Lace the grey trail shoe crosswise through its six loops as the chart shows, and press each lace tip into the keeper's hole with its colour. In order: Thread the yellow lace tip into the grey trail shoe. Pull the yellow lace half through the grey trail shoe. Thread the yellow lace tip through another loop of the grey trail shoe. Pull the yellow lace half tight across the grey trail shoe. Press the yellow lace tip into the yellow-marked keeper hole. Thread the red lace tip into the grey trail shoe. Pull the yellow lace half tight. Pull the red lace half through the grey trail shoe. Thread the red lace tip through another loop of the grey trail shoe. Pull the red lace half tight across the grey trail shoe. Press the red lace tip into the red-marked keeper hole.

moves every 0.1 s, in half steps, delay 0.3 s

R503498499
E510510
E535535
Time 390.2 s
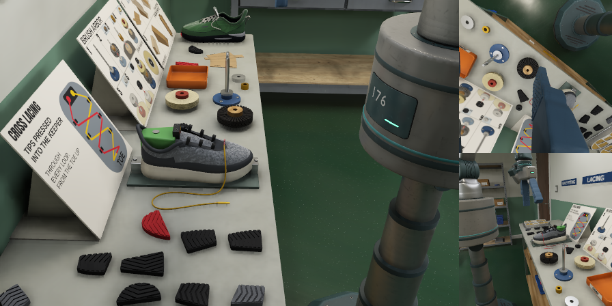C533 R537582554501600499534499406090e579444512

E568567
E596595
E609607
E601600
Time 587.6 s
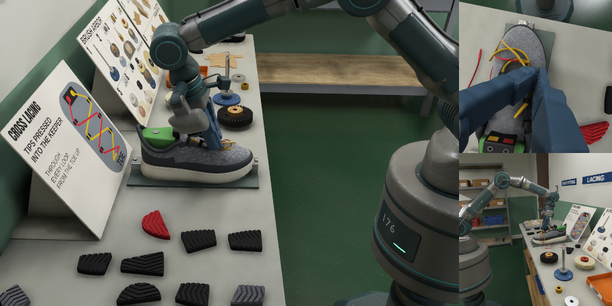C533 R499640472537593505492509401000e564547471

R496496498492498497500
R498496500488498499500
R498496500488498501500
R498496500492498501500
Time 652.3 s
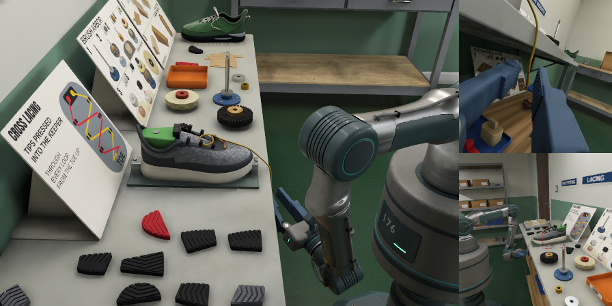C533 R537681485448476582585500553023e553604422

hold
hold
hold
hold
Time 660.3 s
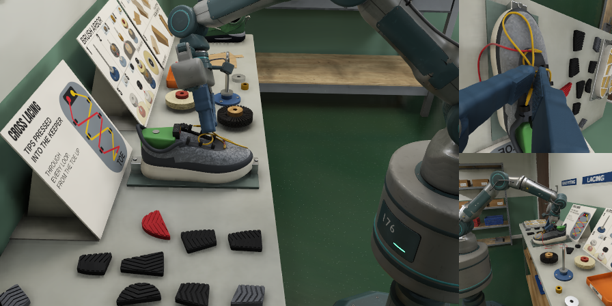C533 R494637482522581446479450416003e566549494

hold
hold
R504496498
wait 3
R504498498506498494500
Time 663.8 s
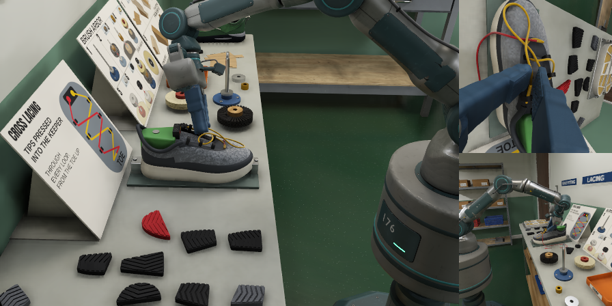C533 R490637482524579444480447417008e561555495

hold
hold
R510494500502498498505
R516490499502496498500
R518488499504488498500
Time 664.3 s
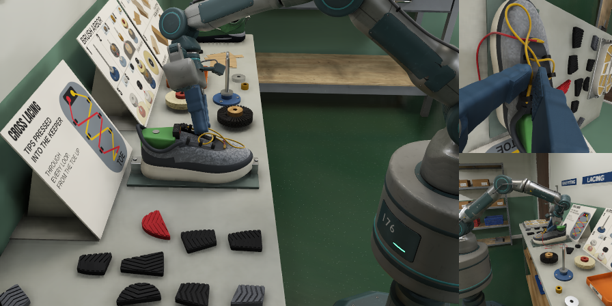C533 R490637482524579444480447417008e561555495

R520490499506480494497
R522496500508478492500
R524500501508478494500
R522502502506480494500
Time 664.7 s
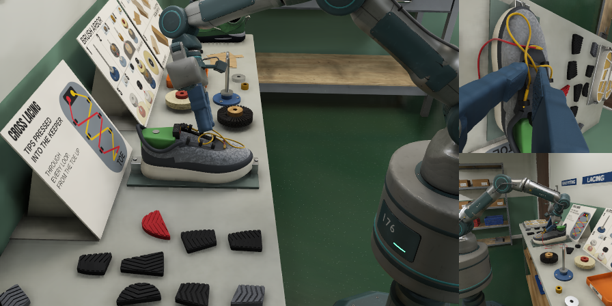C533 R493636482529580447485449415013e562554495

R518504500505484494500
R510508499503490496500
R505506497
R502504498
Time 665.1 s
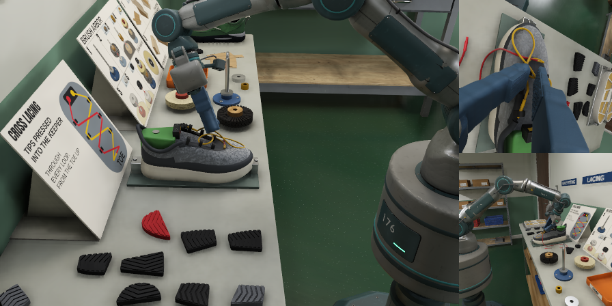C533 R497637483540581457496454411010e560555492

hold
hold
hold
R502494502
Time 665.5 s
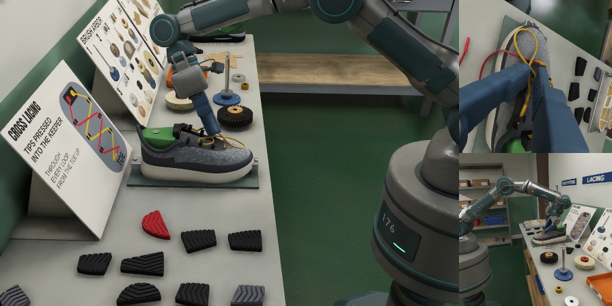C533 R497638482542580458498455411010e559557491

R499492504
hold
hold
hold
hold
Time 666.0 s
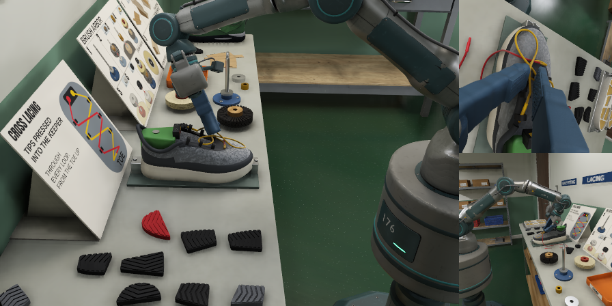C533 R497638483542580458498455411010e559557492

hold
R504498499500500500490
hold
hold
hold
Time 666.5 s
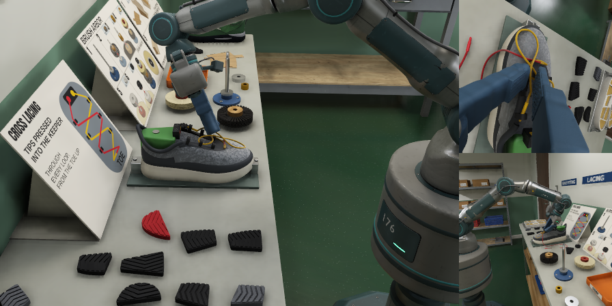C533 R497638483542580458498455411010e559557492

hold
R502496498
hold
hold
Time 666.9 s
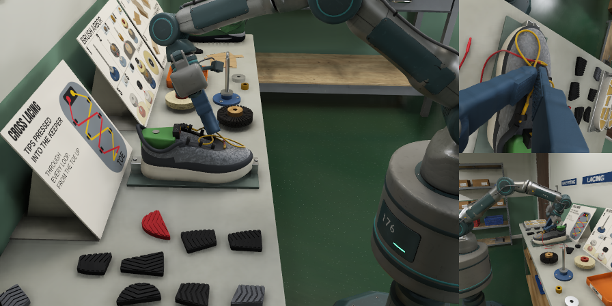C533 R497638483542580458498455411001e559557492

hold
hold
hold
hold
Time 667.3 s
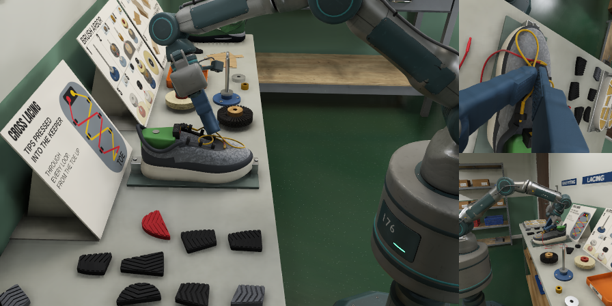C533 R497638483542580458498455411001e559557492

hold
R501498496507506505500
R499498494514514511500
R500496490516518513500
R499496492515518514500
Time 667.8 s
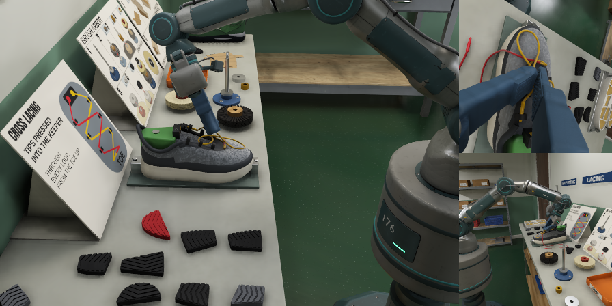C533 R497638483542580458498455411001e559557492

R497498492515516513500
R498496492514516512500
R498496494512510506500
R498494498508506500500
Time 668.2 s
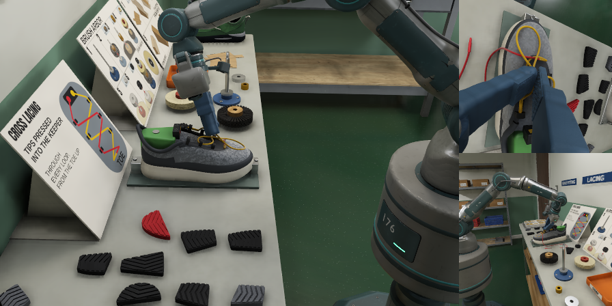C533 R496638481531587463491464407001e564549489

R494494500504502496500
R496492502501500494500
R496492502499500494500
R496494500
